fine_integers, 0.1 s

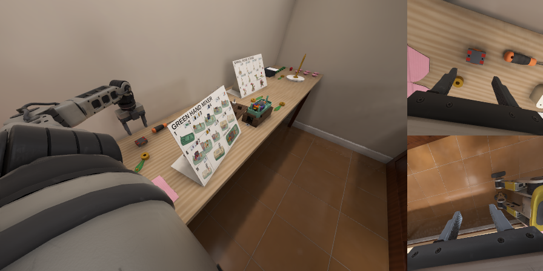R 328 -201 345, 0 0 -100, -100 0 0, 60. L 239 672 115, 0 -1 -100, 100 6 0, 76. Base. Head 45 42. Camera 99 59 549, 52 53 -67, 71 -71 0
32831,-20066,34523,-22187,22228,3,6010,23924,67214,11476,21510,22831,-127,7568,0,0,0,7863,7346

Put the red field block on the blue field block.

32837,-20064,34518,-22193,22232,1,6010,23502,68917,7748,21502,22904,-5,7568,12,0,0,7843,7346
